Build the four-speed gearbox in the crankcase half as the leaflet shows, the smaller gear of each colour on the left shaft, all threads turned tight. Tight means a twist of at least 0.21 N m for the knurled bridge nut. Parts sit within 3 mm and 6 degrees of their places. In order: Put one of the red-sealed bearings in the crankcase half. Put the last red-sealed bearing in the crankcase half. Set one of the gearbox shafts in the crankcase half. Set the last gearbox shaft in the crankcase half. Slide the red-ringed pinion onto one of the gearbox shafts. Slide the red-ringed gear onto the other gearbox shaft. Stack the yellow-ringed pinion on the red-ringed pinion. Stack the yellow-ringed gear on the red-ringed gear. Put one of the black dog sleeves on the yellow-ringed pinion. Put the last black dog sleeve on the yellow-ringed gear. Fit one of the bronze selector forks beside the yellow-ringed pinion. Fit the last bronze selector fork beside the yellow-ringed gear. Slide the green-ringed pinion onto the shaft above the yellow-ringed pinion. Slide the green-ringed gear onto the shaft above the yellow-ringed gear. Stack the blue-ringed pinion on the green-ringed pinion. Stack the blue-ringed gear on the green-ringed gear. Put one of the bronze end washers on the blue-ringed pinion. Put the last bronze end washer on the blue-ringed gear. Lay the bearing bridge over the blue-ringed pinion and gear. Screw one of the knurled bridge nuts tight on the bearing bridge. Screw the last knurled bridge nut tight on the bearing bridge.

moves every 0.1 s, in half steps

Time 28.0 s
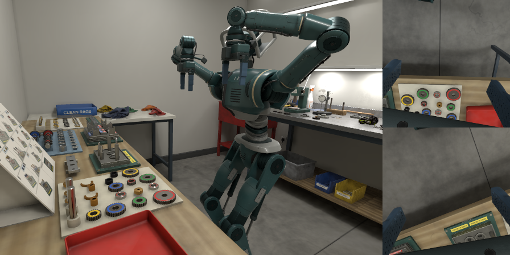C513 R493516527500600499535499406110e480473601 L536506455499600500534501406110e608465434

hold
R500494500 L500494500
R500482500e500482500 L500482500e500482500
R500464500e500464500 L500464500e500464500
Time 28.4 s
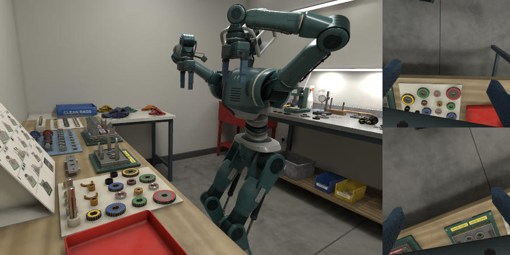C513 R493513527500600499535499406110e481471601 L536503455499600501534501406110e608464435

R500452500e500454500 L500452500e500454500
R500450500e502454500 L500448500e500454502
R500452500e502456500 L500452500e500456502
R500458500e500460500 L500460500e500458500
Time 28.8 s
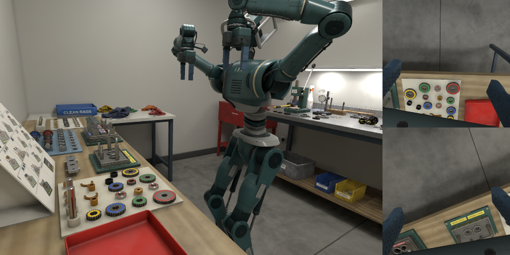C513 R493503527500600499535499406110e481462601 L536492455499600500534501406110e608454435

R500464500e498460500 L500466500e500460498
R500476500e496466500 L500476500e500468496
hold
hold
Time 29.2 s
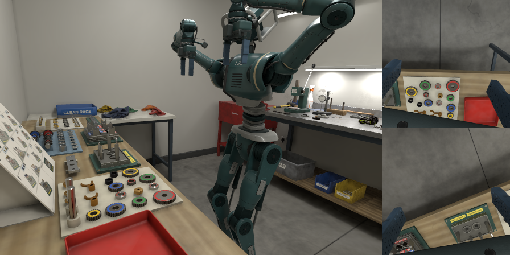C513 R493499527500600499535499406110e480455601 L536488455499600500534501406110e608447434

hold
hold
hold
hold
B502502501
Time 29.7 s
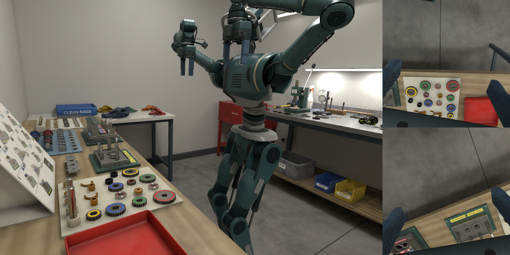C513 R493499527500600499535499406110e480455601 L536488455499600500534501406110e608448434

B505506502
B507510503
B510513503
B512516504
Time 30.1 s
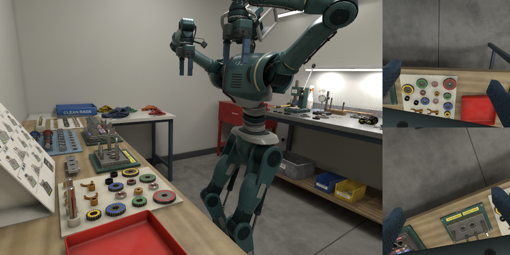C513 R492499521500600499535499407110e479455596 L536488449499600500535501406110e607448430

B515520505
B517523507
B519525507
B521528508
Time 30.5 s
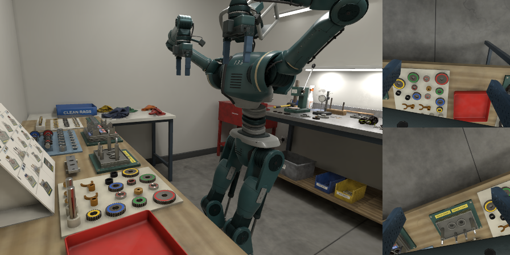C513 R489499508500600499537499407110e474455583 L534488436499600500537501407110e606448420

B523531508
B524533509
B525534510
B527536511
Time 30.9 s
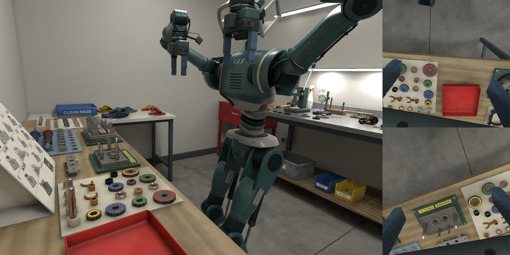C513 R485499488500600499540499408110e469455564 L532488418499600500539501408110e605448404

B528538511
B529539511
B529539511
B530540511
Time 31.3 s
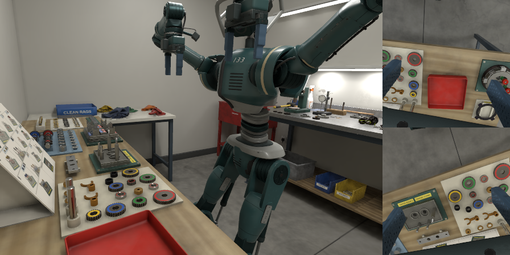C513 R481499465500600499543499410110e463455540 L531488396499600500542501409110e604448385

B530540511
B530540511
B529539511
B529539511
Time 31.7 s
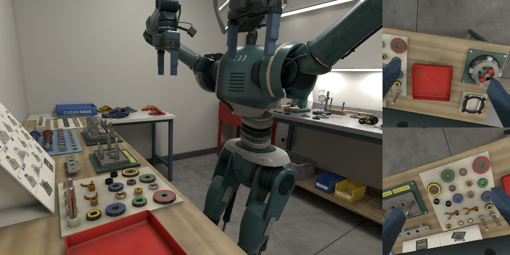C513 R478499441500600499546499411110e457455516 L530488374499600500545501411110e603448365

B528538510
B527536510
B526534510
B524532509
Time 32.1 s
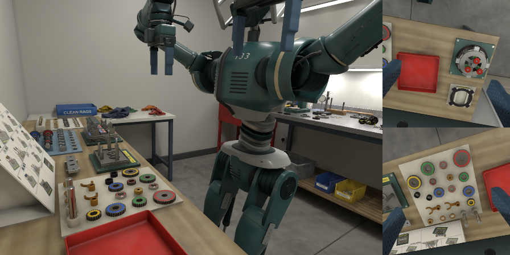C513 R476499420500600499549499413110e453455494 L530488355499600500548501412110e604448347

B522530508
B521528508
B519526507
B517522506
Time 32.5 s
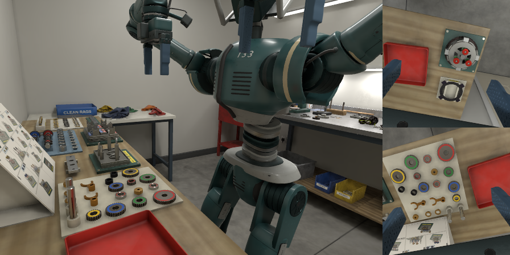C513 R475499404500600499550499414110e450455476 L530488339499600500550501413110e604448333

B514519505
B512516505
B509513504
B507509503
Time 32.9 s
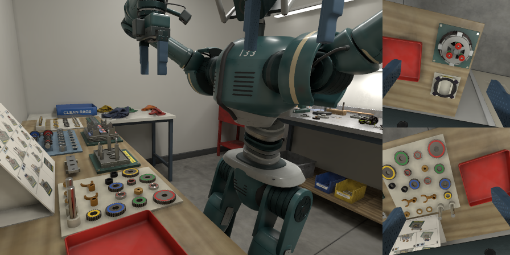C513 R475499395500600499552499414110e449455466 L531488331499600500551501414110e605448325

B504506502
hold
hold
hold
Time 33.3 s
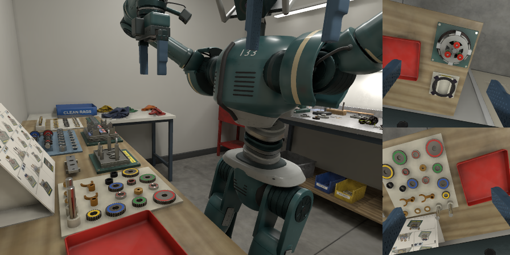C513 R475499394500600499552499414110e448455464 L531488330499600500551501414110e605448324

hold
hold
hold
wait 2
R502500500500500498500
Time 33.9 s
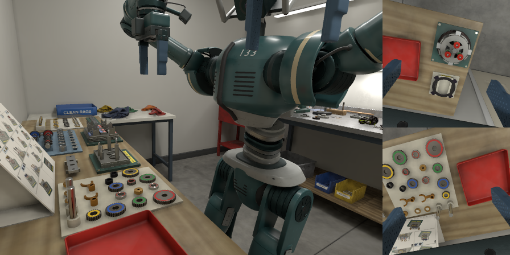C513 R475499394500600499552499414110e448455464 L531488330499600500551501414110e605448324

R508502496498502494500
R518504494496506490500
R528504490494508484500e498504502
R536504488492510478500e496506504
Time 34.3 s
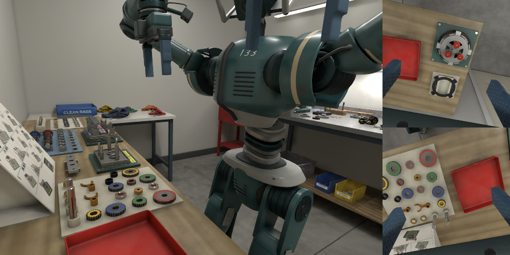C513 R479499392509599496548492413110e448456464 L531488330499600500551501414110e605448324

R546504486492514472500e494508506
R554500482490518466500e492512506
R562496479490522460500e490516506
R570488477492526454500e490518506
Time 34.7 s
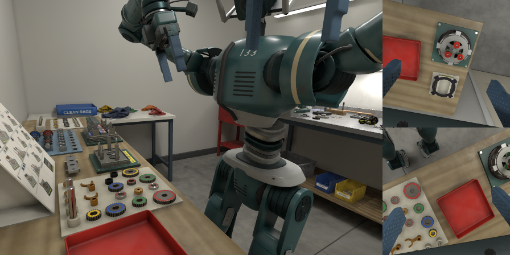C513 R492499388534593486530475408110e446459465 L531488330499600500551501414110e605448324

R574478475494530448500e490520506
R574468473496534442500e488522508
R570456471499538436500e488524510
R566444467505542430500e488524510
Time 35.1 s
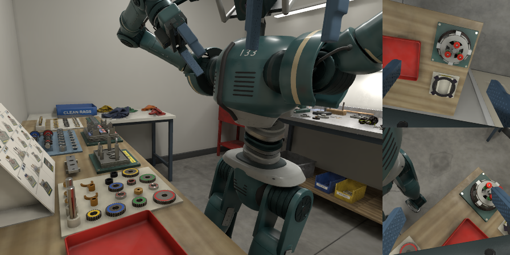C513 R507491382565571471492468405110e444463467 L531488330499600500551501414110e605448324

R556432464509544424500e486528512
R542424462513548420500e486530514
R524418460519550416500e488528516
R504418456527550412500e486534516
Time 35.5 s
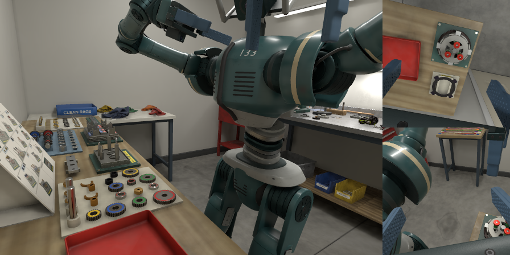C513 R514475374581530450448498414110e442468470 L531488330499600500551501414110e605448324

R480422452531550408500e488534514
R456430448537552404500
R436446449541552402500
R418466451543550400500
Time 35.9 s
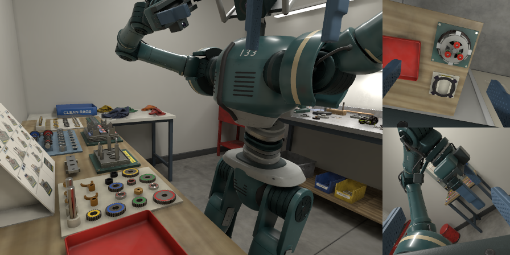C513 R504461363565493424443561445110e439475473 L531488330499600500551501414110e605448324

R404490455547550400500
R392518461551550400500
R390546471551550400500
R392574485553550402500e494536520
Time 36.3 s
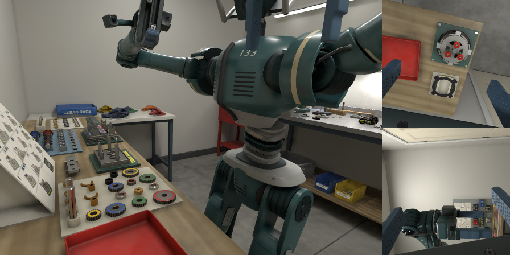C513 R481467356526491404496599489110e438482477 L531488330499600500551501414110e605448324

R398596499555552406500e494534522
R410614515555552410500
R428628533555552416500
R442638550555552422500
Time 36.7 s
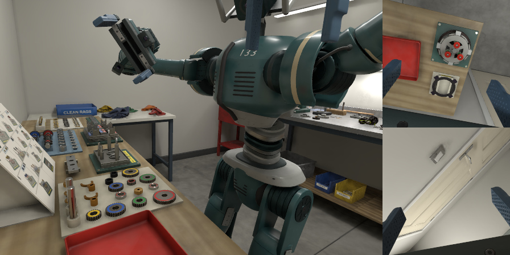C513 R464492360493525404560578516110e437488481 L531488330499600500551501414110e605448324

R461638566557550428500e500526518
R477634580557550434500e500524518
R491624590558548442500e502524514
R503614598556546450500e500518514
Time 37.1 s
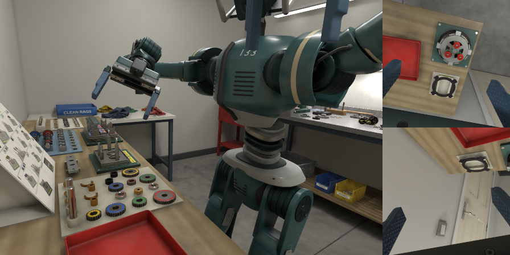C513 R459520378485567428594534511110e437494485 L531488330499600500551501414110e605448324

R511600602554542458500e502514514
R517584604552538464500e502514516
R521568604550534470500e502518514
R523554600548530476500e502514510
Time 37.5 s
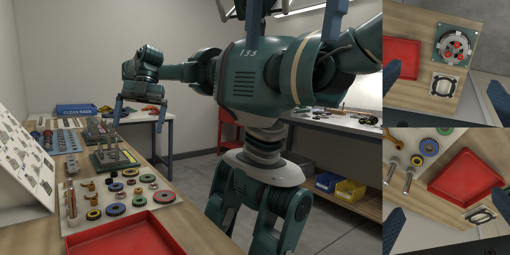C513 R464537400490592461599507492110e438498489 L531488330499600500551501414110e605448324

R523542592544526480500e502514508
R521530582540522486500e500510508
R519522572534518490500e502508502
R514514560528514492500e502506504
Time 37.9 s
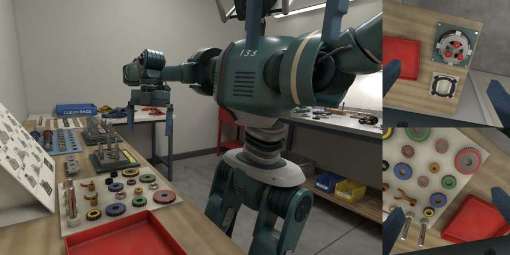C513 R468544417497599488597500477110e439500491 L531488330499600500551501414110e605448324

R512510548524510494500e500506504
R508506536518506496500e500504504
R506504524512504496500e500502504
R504502512e500502504
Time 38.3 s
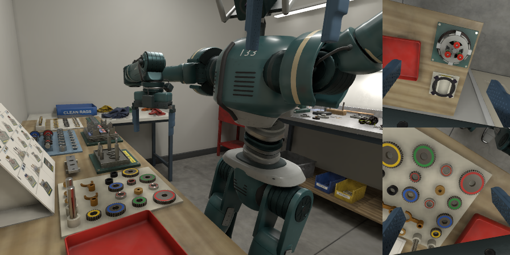C513 R470545424500600500596500472110e439501492 L531488330499600500551501414110e605448324

R500500504502502500500
hold
hold
hold
R500514498500498500460
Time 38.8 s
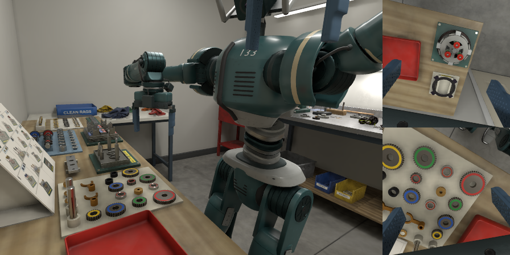C513 R470545424500600500596500472110e439501492 L531488330499600500551501414110e605448324

R500532498500498500460
R498560498500498500460
R498584498500498500460
R500600498498496500460
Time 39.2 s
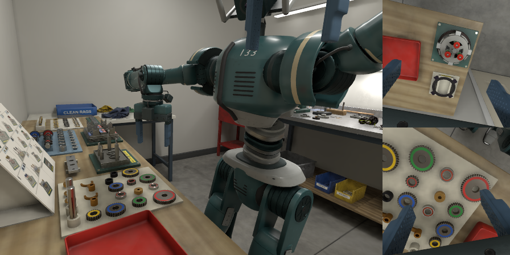C513 R470557424500600500596500473079e440507493 L531488330499600500551501414110e605448324

R500606498498496500467
R500604498
R500594498498498500500
R500570498
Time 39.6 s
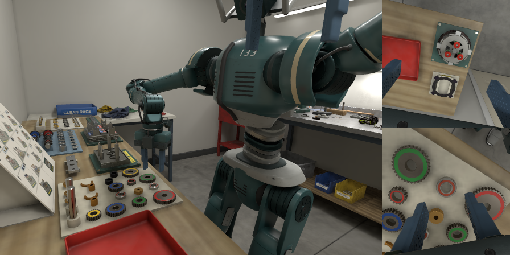C513 R470579424500600500597500476046e443518494 L531488330499600500551501414110e605448324

R500544498500498500500
R500520498
hold
hold
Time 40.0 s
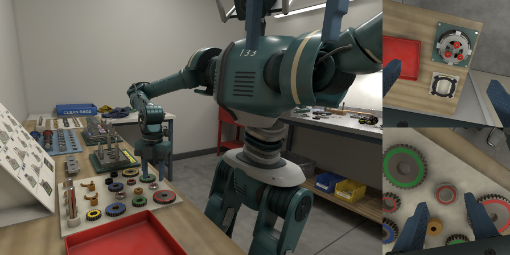C513 R470585423500600500597500476046e444521494 L531488330499600500551501414110e605448324

hold
R500508502e498496502
R500518502
R498526502
R500528502
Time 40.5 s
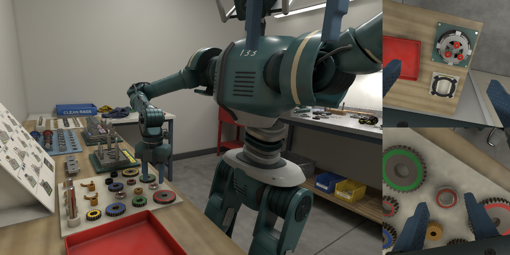C513 R470588424500600500597500476046e444521494 L531488330499600500551501414110e605448324

R500524500
R500514500500500500460
R500506500500500500460
R500502500500502500460
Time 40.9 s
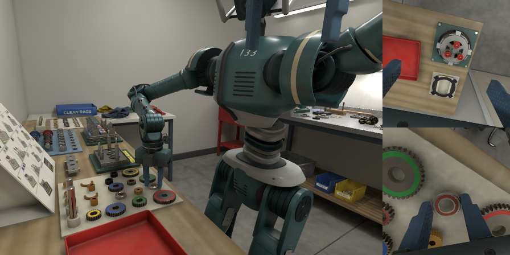C513 R470592424500600500597500477034e444523494 L531488330499600500551501414110e605448324

hold
hold
R500488506
R500474516500498500500
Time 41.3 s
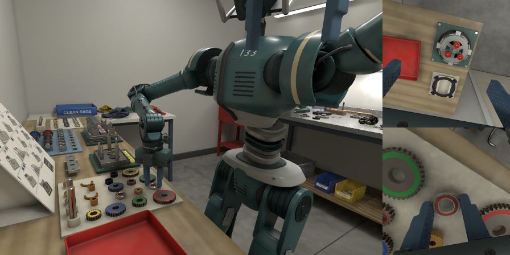C513 R470591424500600500597500476034e444522494 L531488330499600500551501414110e605448324

R496460542
R489452570500498500500
R475452586500498500500
R461458590500498500500
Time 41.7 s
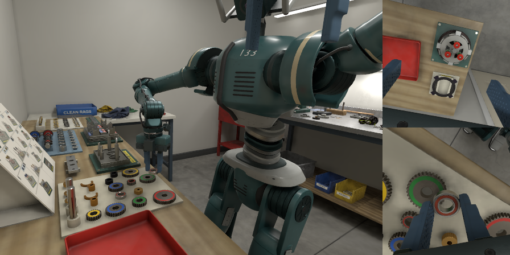C513 R467582437500600499597500477034e447514509 L531488330499600500551501414110e605448324

R449462588500496500500
R441466584
R433468579500498500500
R427472577500496500500
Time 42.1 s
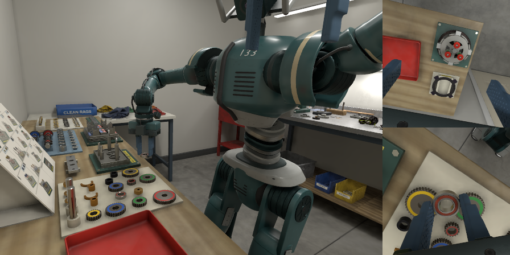C513 R454574456500600499598500479034e460503529 L531488330499600500551501414110e605448324

R421474573
R417476571500496500500
R415478569
R413480567502496502500
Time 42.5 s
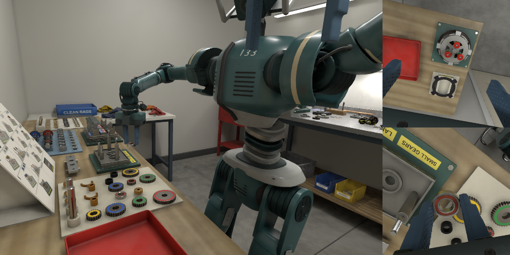C513 R437569471500600499598500482034e469497538 L531488330499600500551501414110e605448324

R413484565
R411486563500496502500
R415492563
R424498557
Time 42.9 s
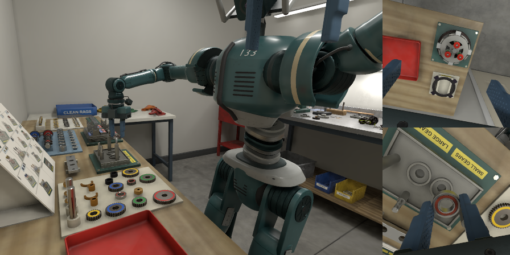C513 R418566486499600499599501484034e470496539 L531488330499600500551501414110e605448324

R448508540502498500500
R470512522
R488510508
hold
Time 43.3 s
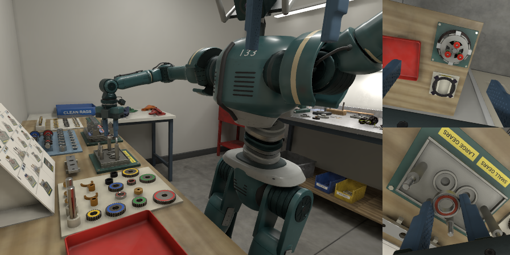C513 R411568492500600500599500485034e469497537 L531488330499600500551501414110e605448324

R500500500
hold
R500502500
R500510502
R500522502
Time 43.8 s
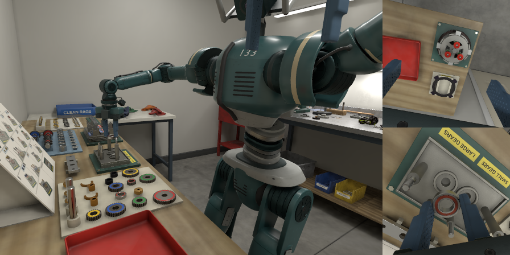C513 R411568492499600500599501485034e469497537 L531488330499600500551501414110e605448324

R498542502
R498556502
R500552502
R500538500
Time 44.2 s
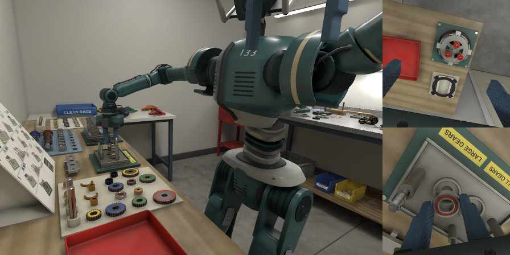C513 R410579492500600500599500485034e467499536 L531488330499600500551501414110e605448324

R500526500
R500516500
hold
hold
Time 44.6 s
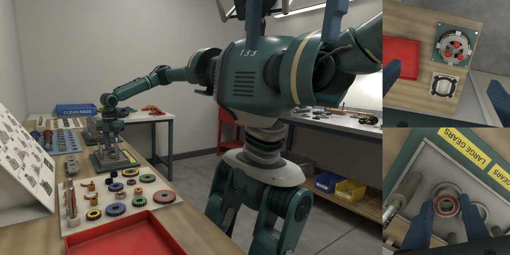C513 R410583492499600500599501485034e466500535 L531488330499600500551501414110e605448324

hold
hold
R500504500
R500510498
R500514498
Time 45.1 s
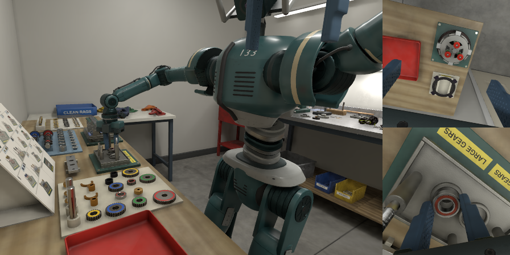C513 R410584492499600500599501485034e466500535 L531488330499600500551501414110e605448324

R500514500502498500500
R500512500
R500510500500500500500
R500508500
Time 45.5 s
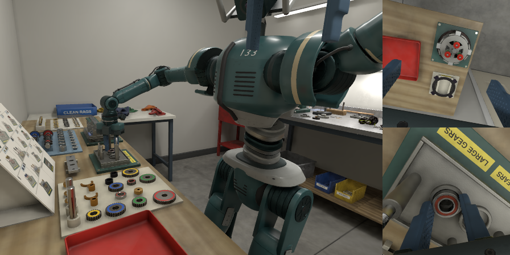C513 R411586492499600501599501486034e465501534 L531488330499600500551501414110e605448324

hold
hold
hold
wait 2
R500500500500500500510
